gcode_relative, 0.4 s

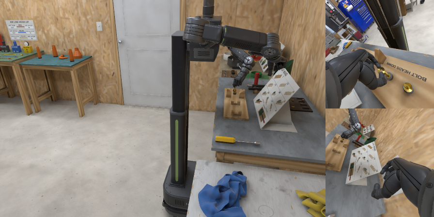R 382 -358 1252, 10 18 -98, 48 85 21, 19, tips 14 18 91, 14 61 92, 5 36 62, -8 34 55, -18 33 50. L 264 244 957, -13 8 -99, 51 86 0, 6, tips 14 -25 91, 15 -51 92, 5 -37 56, -8 -35 49, -18 -34 45. Base. Camera 151 -1495 1595, -23 87 -43, 97 24 -3

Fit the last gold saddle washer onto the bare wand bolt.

T1 G91 G1 X0.0 Y0.0 Z0.0 A0.0 B0.0 C0.0 S18.7
T2 G91 G1 X-0.3 Y0.7 Z-7.6 A5.7 B2.8 C0.8 S2.9
